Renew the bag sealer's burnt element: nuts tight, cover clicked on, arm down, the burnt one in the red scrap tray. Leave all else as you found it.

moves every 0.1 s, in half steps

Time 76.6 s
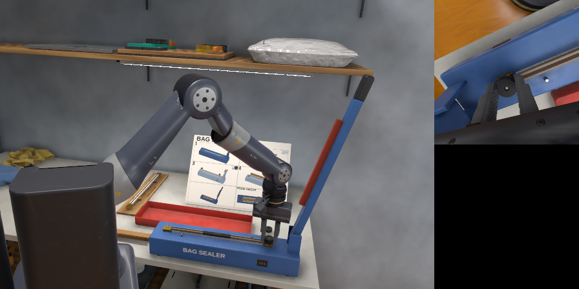C519 R543651466501600499402501522026e484536442

R501498503500390500500
R501498503499388502500
R499498502499388502500
R499498502501388503500
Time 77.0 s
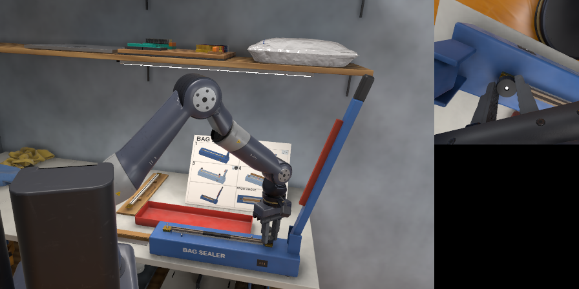C519 R543651466501600499419500441026e484536442

R499498502501388503500
R499498502500418500500
R499498502500464500500
hold
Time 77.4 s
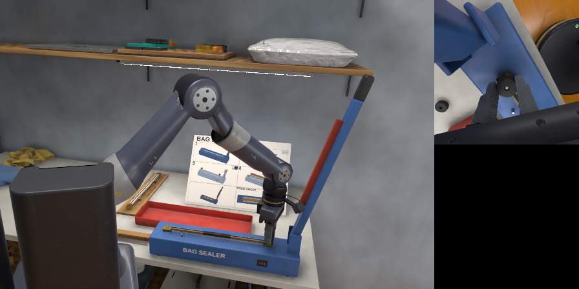C519 R543651466501600500456500410026e484536442

hold
R499498502500500500510
R499498502500500500508
hold
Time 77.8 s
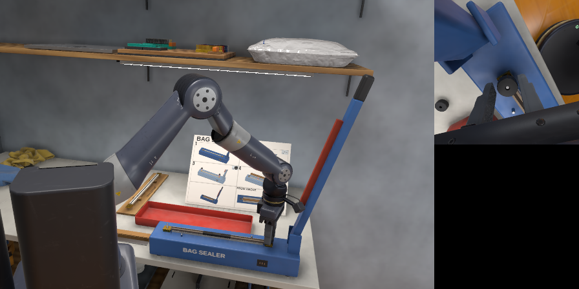C519 R543651466501600500456500410034e484536442

hold
R498500499500512500500
R498500499500554500500
R497500501500594500500
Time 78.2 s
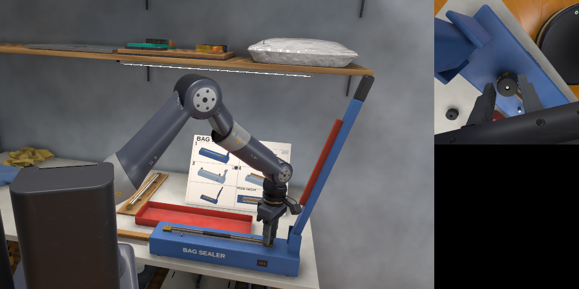C519 R543651466500600500433500426034e484536442

R497498501500608500500
R498498499500612500500
R498498499500614500500
R498500499498612499500
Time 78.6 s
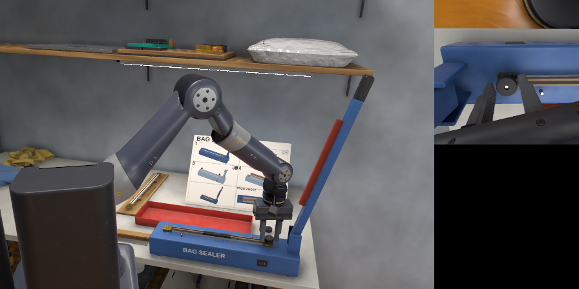C519 R543651466500600500400500501034e484536442

R500500500498612499500
R500498500501612498500
R498498499501612498500
R498498499500612500500
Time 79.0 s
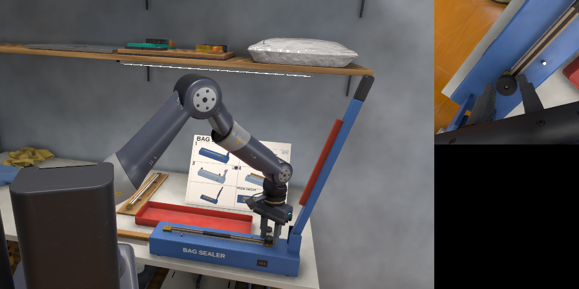C519 R543651466500600499435501576034e484536442

R497500501500612500500
R497500501500614500500
R498498499501612498500
R498498499501612498500
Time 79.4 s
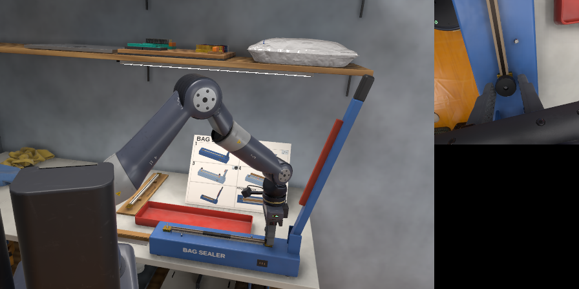C519 R543651466501600500515500599034e484536442

R498498499500612500500
R500500500500612500500
R500500500500612500500
R497498501500612500500
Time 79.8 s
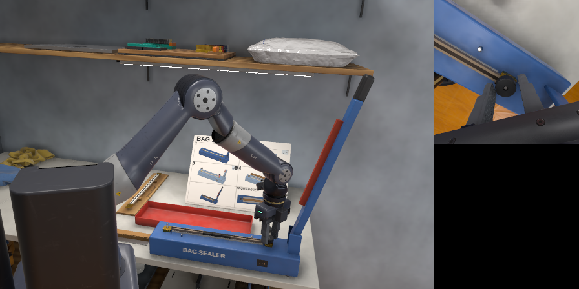C519 R543651466500600500584500554034e485536442

R497498501498612499500
R498498499499612497500
R498500499501612498500
R498498499501612498500
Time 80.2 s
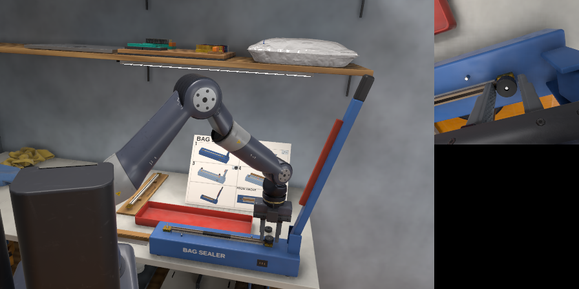C519 R543651466500600500596500471034e484536442

R498498499500612500500
R498498499500600500500
R500500500500560500500
R499500502500520500500
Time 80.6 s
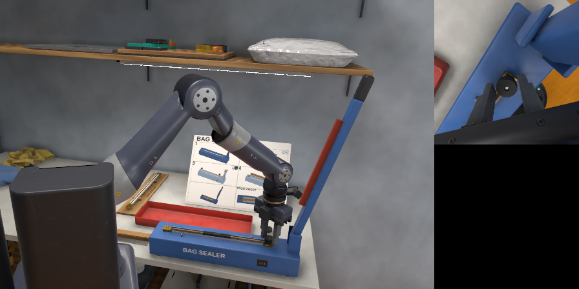C519 R543651466500600500564500423034e485536442

hold
hold
R498498499498500499465
hold
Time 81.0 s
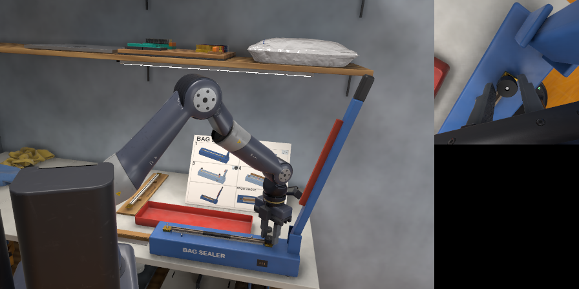C519 R543651466500600499563499423030e485536442

hold
hold
R498500499502488501500
R498500499502446501500
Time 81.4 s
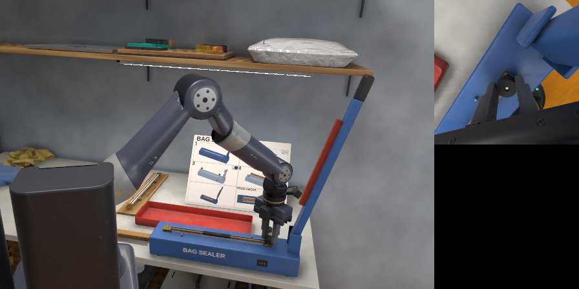C519 R543651466500600499570499429027e485536442

R498498499500408500500
R498498499500392500500
R498498499500388500500
R498498499499386502500
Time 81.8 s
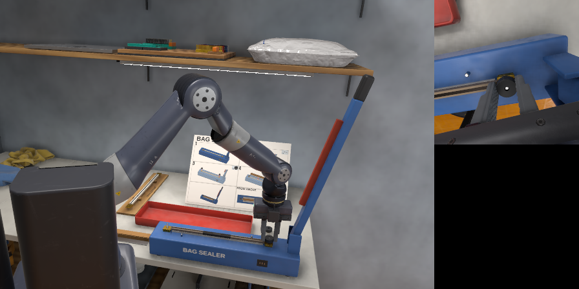C519 R543651466501600499600499503027e484536442

R498498499499388502500
R500498500499388502500
R500498500499388502500
R500498500499388502500
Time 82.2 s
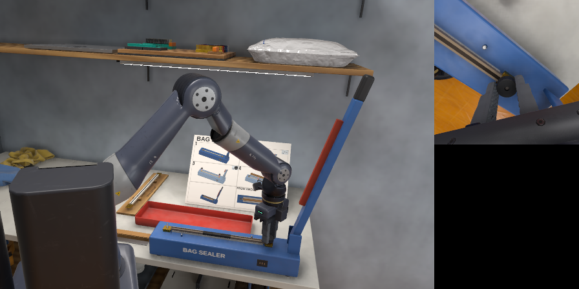C519 R543651466501600500564500577027e484536442

R500498500499388502500
R502498501499388502500
R502498501499386502500
R502498501499386502500
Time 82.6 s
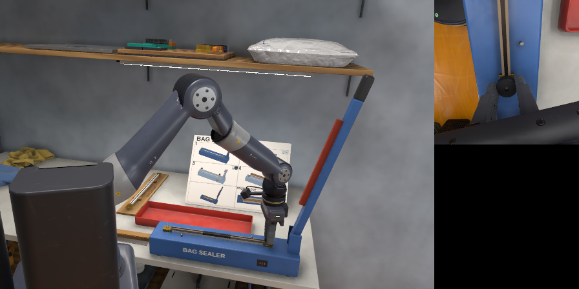C519 R543651466500600500483500599027e484536442

R502498501500388500500
R502498501500388500500
R501498503500388500500
R501498503500388500500
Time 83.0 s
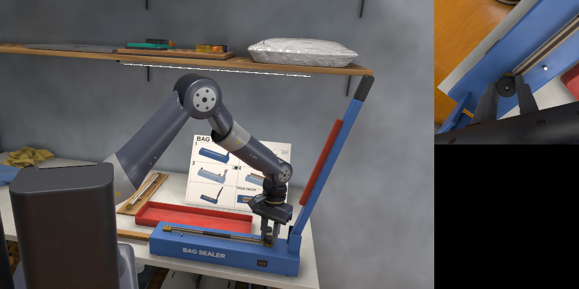C519 R543651466500600499415500552027e484536442

R501498503500388500500
R501498503500386500500
R500498504502388501500
R500498504502388501500
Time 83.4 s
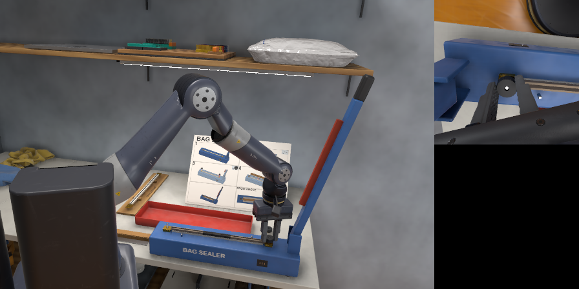C519 R543651466501600499405500469027e484536442

R498498504500388500500
R498498504499388502500
R498498504499398502500
R498498504499440502500
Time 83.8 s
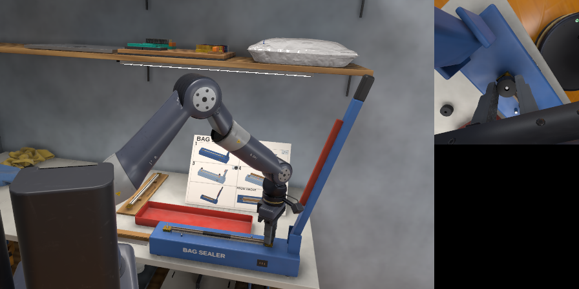C519 R543651466501600499453500412027e484536442

hold
hold
R497498501500500500500
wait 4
R498498499500500500500
hold
hold
hold
R498498499500500500510
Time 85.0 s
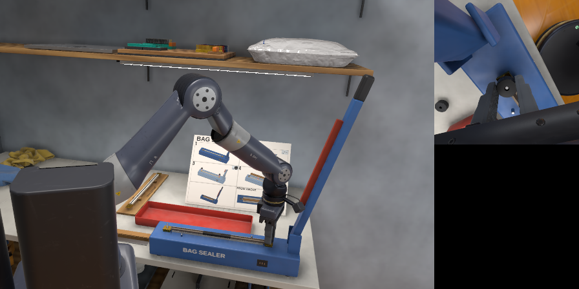C519 R543651466501600499456500410027e484536442

R498498499500500500508
hold
hold
R497500501500516500500
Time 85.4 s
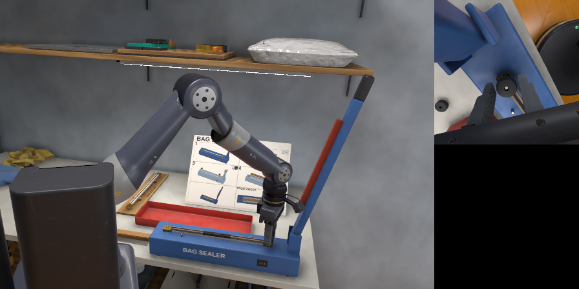C519 R543651466501600499456500410035e484536441

R496500503500558500500
R498500504500596500500
R499498502500610500500
R498498499500610500500
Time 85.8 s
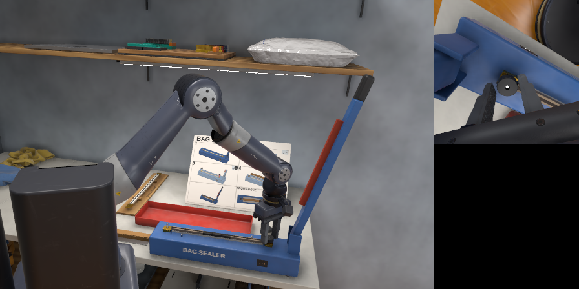C519 R543651466500600499412500452035e484536442

R498498499500610500500
R498500499501614498500
R498500499501614498500
R498498499500612500500
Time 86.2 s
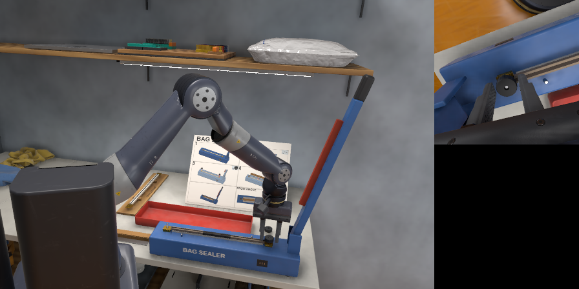C519 R543651466501600500406501534035e484536442

R500498500500612500500
R499500502500612500500
R497500501500612500500
R498498499500612500500
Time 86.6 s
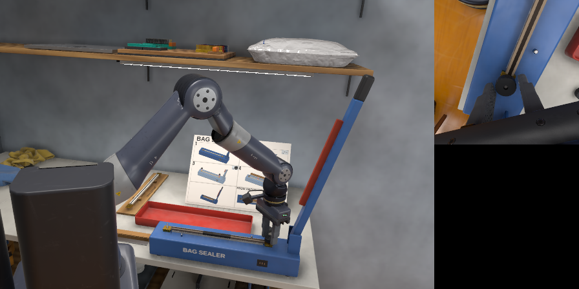C519 R543651466500600499464501593035e484536442

R498498499501614498500
R498498499499612497500
R498498499500610500500
R499498502500612500500
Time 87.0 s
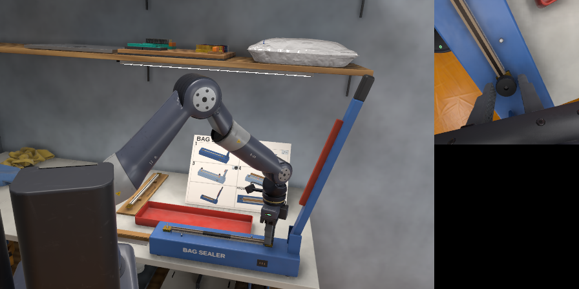C519 R543651466500600499547500588035e484536442

R498500499500612500500
R498500499501612498500
R498498499501612498500
R497498501500612500500
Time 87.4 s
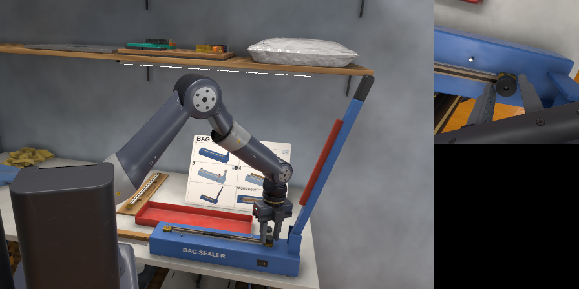C519 R543651466500600500598500522035e484536442

R498500499498612499500
R500500500498612499500
R499498502501612498500
R498498499501598498500
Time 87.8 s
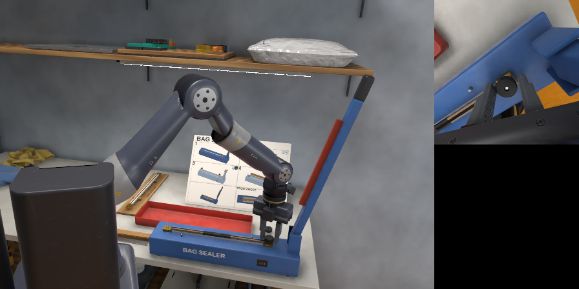C519 R543651466500600499581499441035e484536442

R498498499500556500500
hold
hold
R498500499500498500465
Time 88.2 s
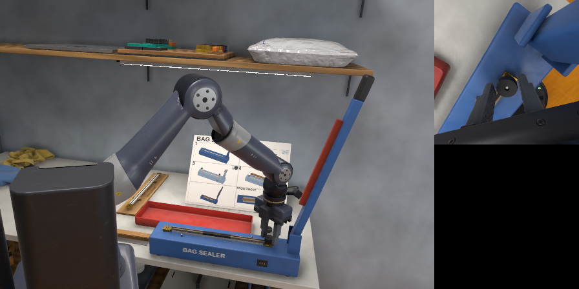C519 R543651466500600500564500423035e484536442

hold
hold
hold
hold
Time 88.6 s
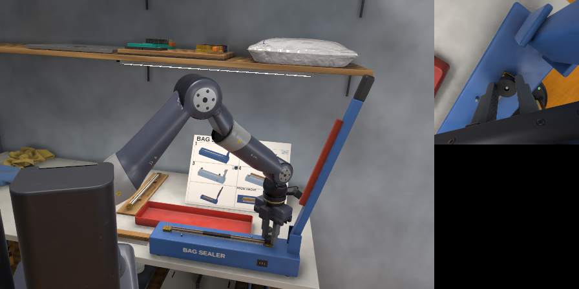C519 R543651466500600500564500423026e484536442

R497498501500466500500
R497498501500420500500
R497498501500396500500
R498498499500388500500
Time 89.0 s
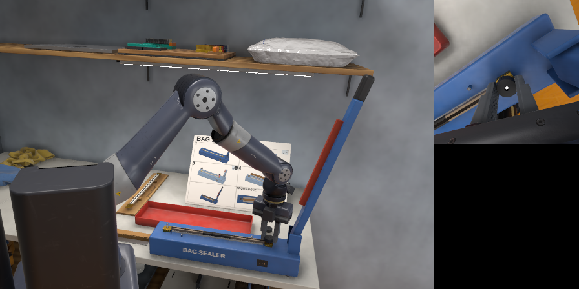C519 R543651466500600499593499463026e484536442

R498498499500386500500
R498498499500388500500
R500498500499388502500
R500498500499388502500
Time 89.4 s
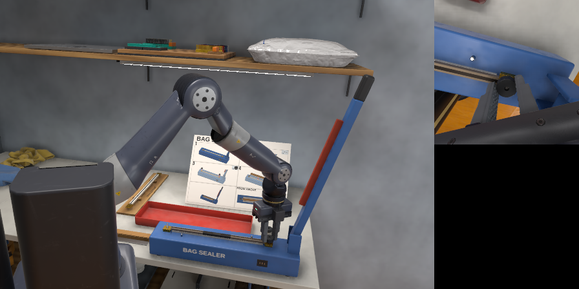C519 R543651466501600499589500545026e484536442

R500498500500386500500
R500498500499388502500
R500498500499388502500
R500498500499386502500
